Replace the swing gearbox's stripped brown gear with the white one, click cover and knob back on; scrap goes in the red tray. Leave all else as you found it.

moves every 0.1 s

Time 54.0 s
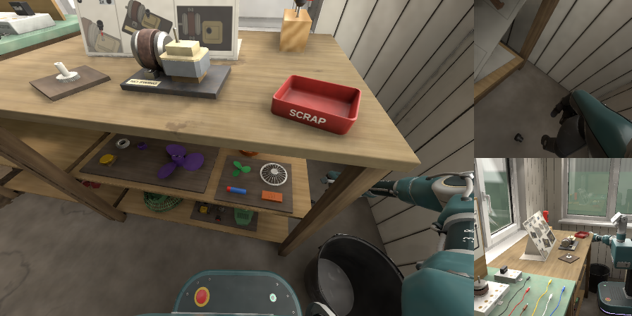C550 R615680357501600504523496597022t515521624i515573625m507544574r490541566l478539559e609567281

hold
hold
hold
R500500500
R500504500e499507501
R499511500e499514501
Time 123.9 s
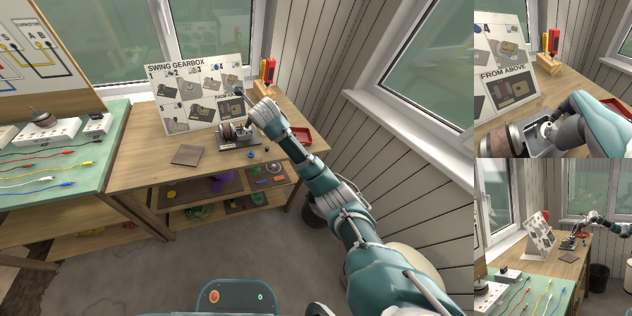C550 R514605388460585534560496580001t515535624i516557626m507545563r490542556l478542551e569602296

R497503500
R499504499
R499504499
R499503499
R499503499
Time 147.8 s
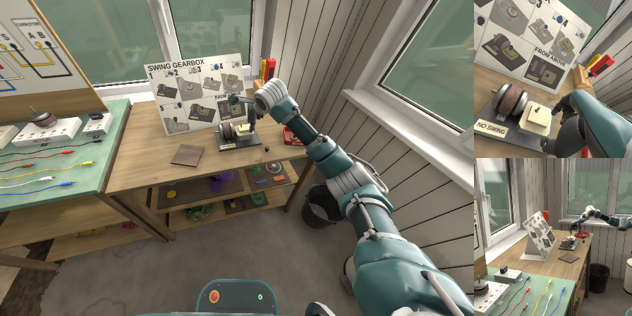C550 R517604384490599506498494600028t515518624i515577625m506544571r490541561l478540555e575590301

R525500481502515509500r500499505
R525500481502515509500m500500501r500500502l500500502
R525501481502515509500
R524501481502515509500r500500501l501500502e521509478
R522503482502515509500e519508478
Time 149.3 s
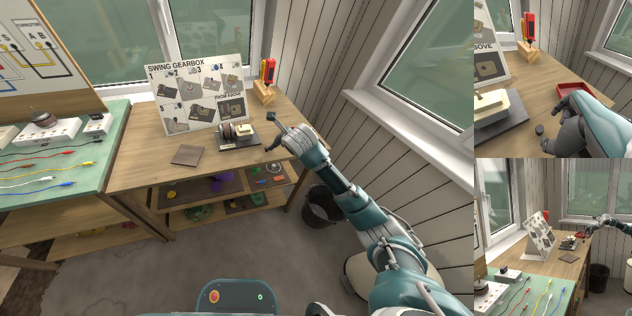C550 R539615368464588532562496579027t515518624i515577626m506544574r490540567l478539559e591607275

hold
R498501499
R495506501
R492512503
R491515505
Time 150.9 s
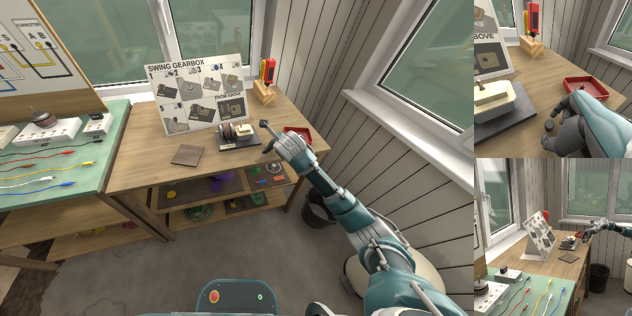C550 R535623371464588532562497579021t515521625i515571626m506544574r490540567l478539559e587611275

Rt500505500i500494500
Rt500504500i500494500
Rt500505500i500494500
Rt500505500i500494500
Rt499505500i500494500
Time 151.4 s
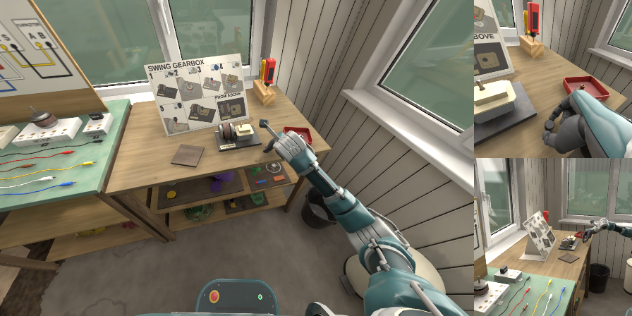C550 R535623371464588532562497579009t515529625i516562626m506544574r490540567l478539559e587611275

Rt499505500i500494500
Rt500501499i500497499
Rt501507498i501492497m500500499r500500498l501500499
Rt501513496i502487495m500500497r500500497l501500497
Rt502517495i503485495
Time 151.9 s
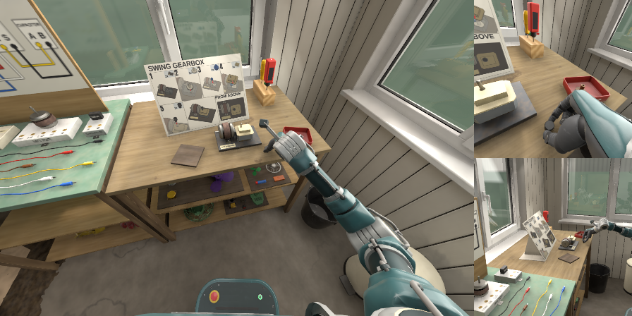C550 R535623371464588532562497579007t515530624i516559625m506544572r490540564l479539557e587611275

R499498499m500500497r500500497l501500497
R499491499t502517495m500500497r500500497
R499482499t502516495i502485494m500500497l501501498e503492507
R499470499m500500497r500500497l500500498
R498460500
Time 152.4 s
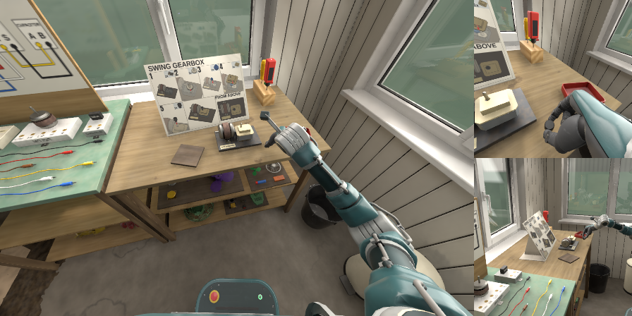C550 R535614371464587532562497579006t515531624i517560625m506544568r490540560l479540554e588608278

R495454503m500500497r500501497l500500498
R489455506
R478465514
R467478521500499500500m500500497r500501498l500501499e472485532
R460489525e468487529
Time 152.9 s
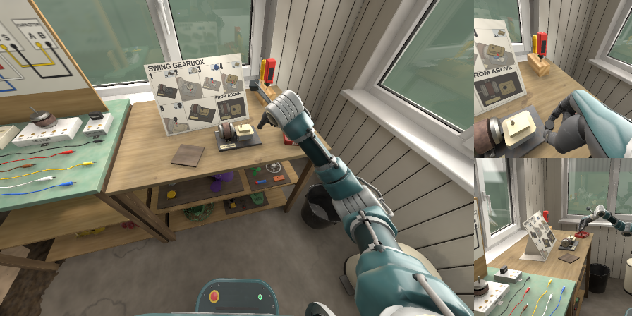C550 R524596379463588532561497579006t515531624i516560625m506544564r490541557l478541552e579600292

R459496526
R462499524t503515496m500501499r500501499l500501499
R468500520501499500500
R478503513
R487507507
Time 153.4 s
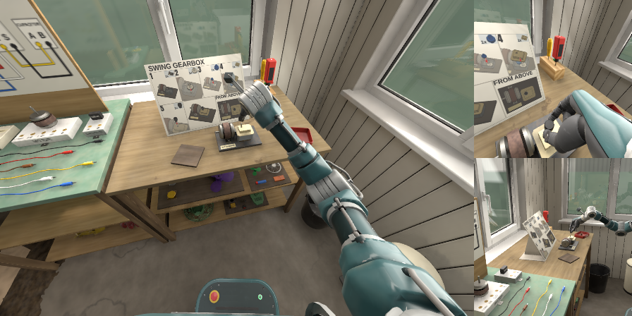C550 R508597389463588531560497580007t516530624i516559625m506545562r490542556l478542551e563597302

R494506502500500500500
hold
R500500499
hold
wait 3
R500500500498500500500
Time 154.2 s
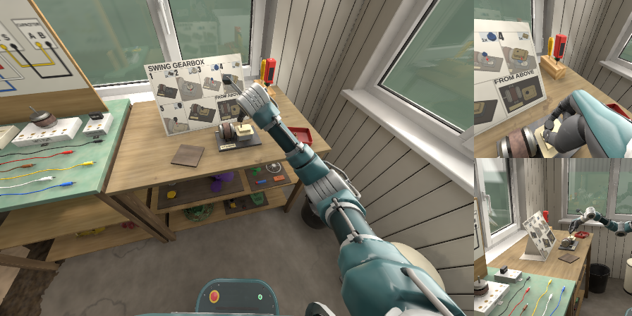C550 R507598390463588531560497580007t516530624i516559625m506545562r490542556l478542551e562597302

R501501501497500500500
R500502500
R499502499
R499502499
R499503499t503516495i502485495r499501499
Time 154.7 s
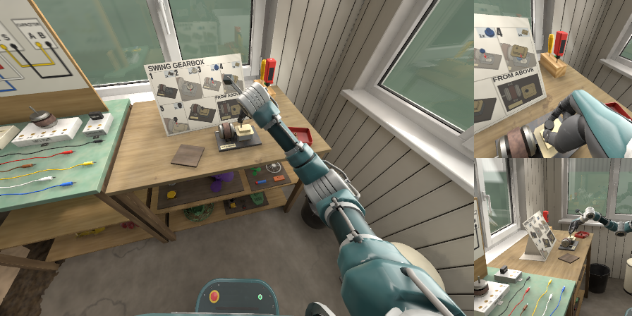C550 R508600390463588529560499580007t516530624i516559625m506545562r490542556l478542551e562597302

R499503499
R499503499
R499503499
R500502499
hold
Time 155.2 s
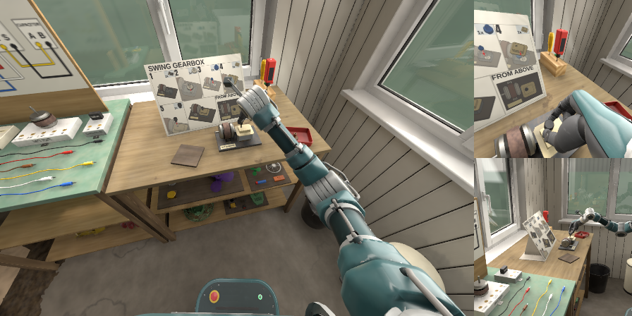C550 R508601390463588529560499580007t517531624i516560626m506545562r489543556l478542551e562598302

R499500499
hold
hold
Rt502523491i503477490m500500501
R499500499t503529488i505471486
R499501499t503530487i502470485
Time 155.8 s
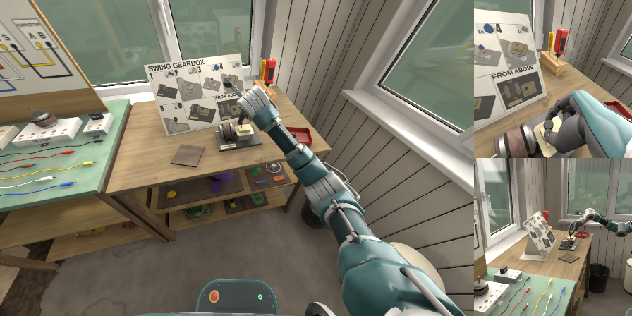C550 R508602390463588529560499580005t513532624i520559626m506545563r489543556l478542551e562598302

R499502501t507530488i499471485
R499503500t508530487m500500499
R500503499i505471486
R500503499
R499504499
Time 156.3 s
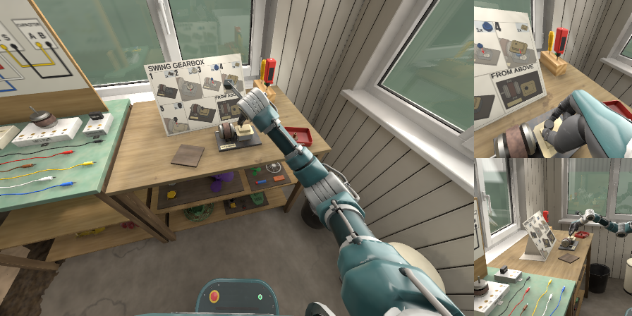C550 R508603391463588529560499580006t518531624i516559625m507545562r489543556l478542551e562599301

R499506499
R499507499
R499509499t501530487
R498510499
R498512499
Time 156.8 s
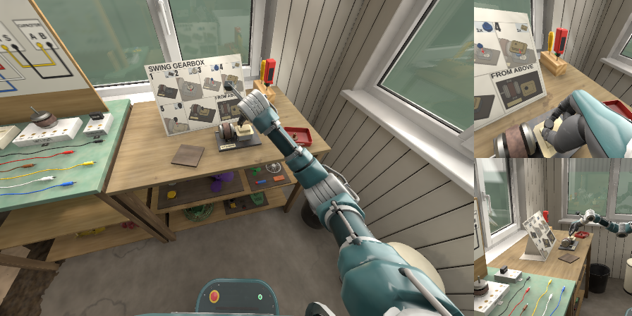C549 R508604391462588530560499580006t519531624i516559625m507545562r489543556l478542551e562599302

R498514499
R499500500500500500500
R499500500499500499500
hold
hold
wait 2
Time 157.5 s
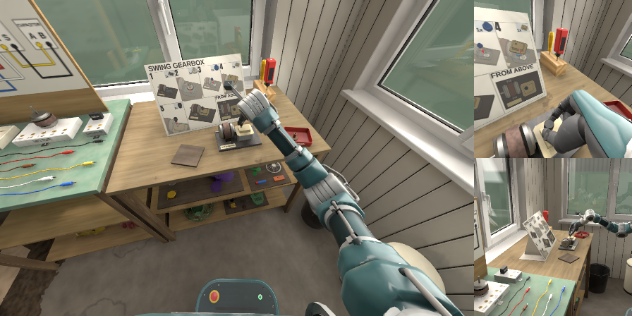C549 R508603391463588530560498580006t519531624i516559625m507545562r489543556l478542551e562599301

R498498499499500500500
R498496499
hold
R499496499500500500500
hold
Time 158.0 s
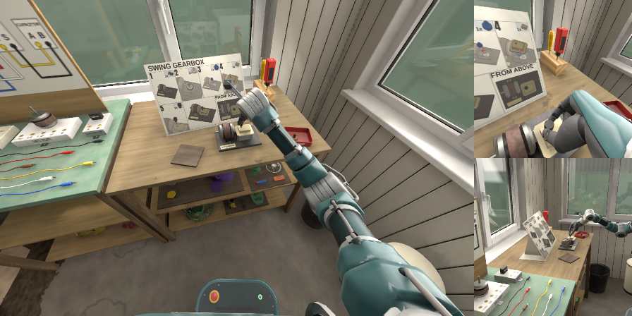C550 R508603390463588528560499580006t517531624i516559625m507545562r489543556l478542551e561599301

R499497499
Rt502523491i504477490
Rt501508498i502492498
R499498499t500499500i499500500
Rt500499500i497501500
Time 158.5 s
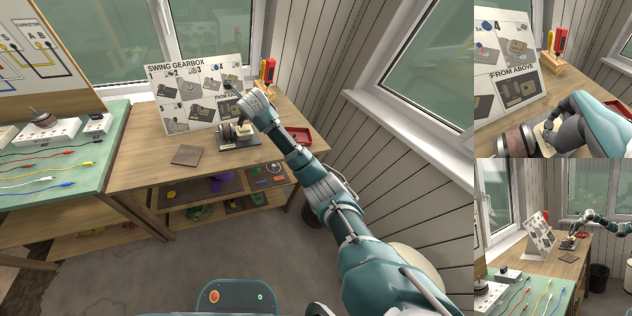C550 R508603390463588529560499580008t517529624i517560626m506545562r489543556l478542551e561599301

Rt501499499i499502499
Rt501499499i500502499
Rt500496500i499506500m500500502r500499501l500499501
Rt498495500i499507500r500499502
R499499499t498497501m500499507r500498506l501498505
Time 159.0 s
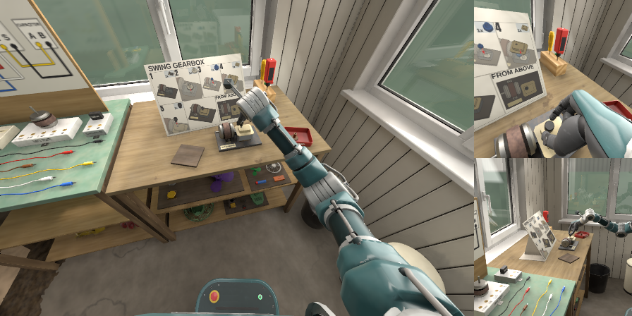C550 R508603390463588529560499580015t517525624i515566626m507545564r490542557l478541552e561599301

R499489498i500502500m500499504r500499504l501499503
R500478497t499501500m500499507r500499507l501499506
R502470489m500500505
R503468479m500500505r500499504l501499504
R506469469l500500502
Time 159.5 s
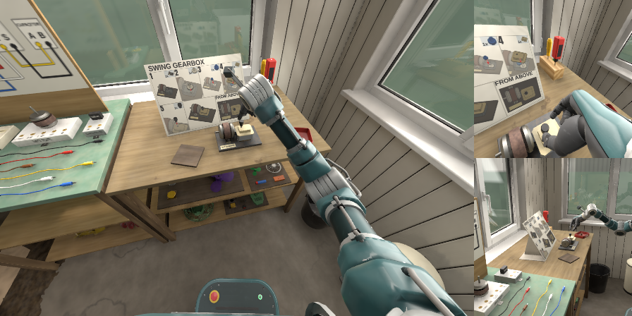C550 R509591386463588529560499580016t515525624i515569626m507544573r490540565l479539559e562595303

R507475463e513496498
R506481465
R506484471
R503489479
R502493486
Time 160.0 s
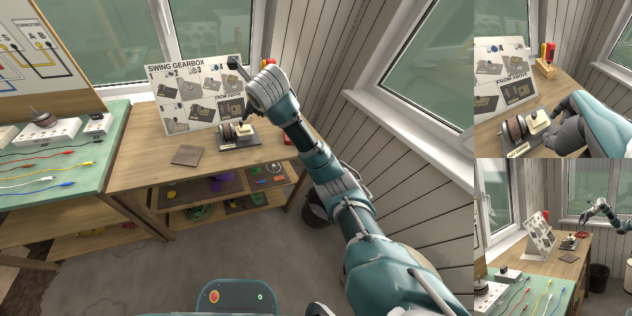C550 R512581370463588529560499580016t515525624i515569626m507544574r490540566l478539560e567594302

R500496493
hold
R499500499
hold
hold
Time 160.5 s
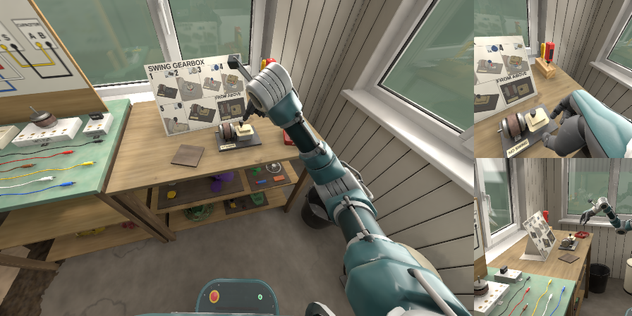C550 R512580369463588529560500580016t515525624i515569626m507544574r490540566l478539560e567594302

hold
hold
hold
hold
hold
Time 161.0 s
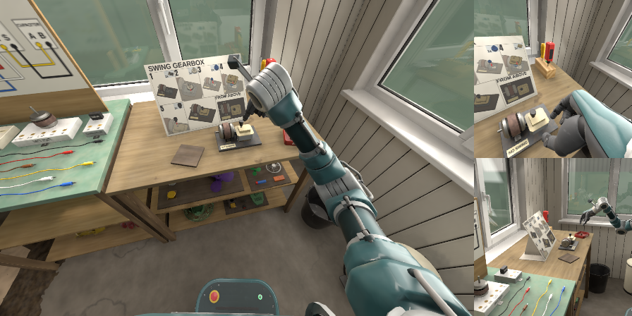C550 R512580369463588529560500580016t515525624i515569626m507544574r490540566l478539560e567594302

done
